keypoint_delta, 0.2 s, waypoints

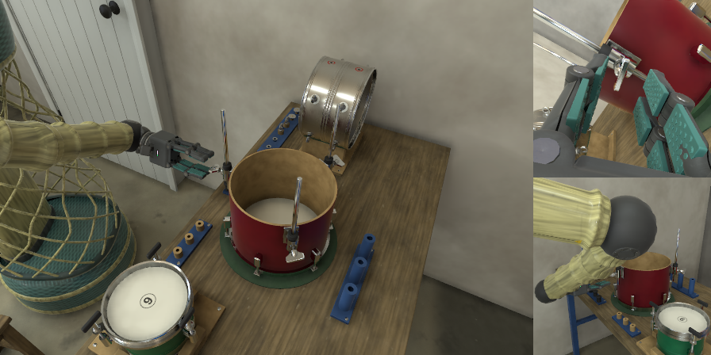R -154 622 677, 91 5 -41, -15 96 -22, 38. Base. Camera 1556, 1 70 71, 100 -2 0

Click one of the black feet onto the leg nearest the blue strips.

R496487523504542500480532489
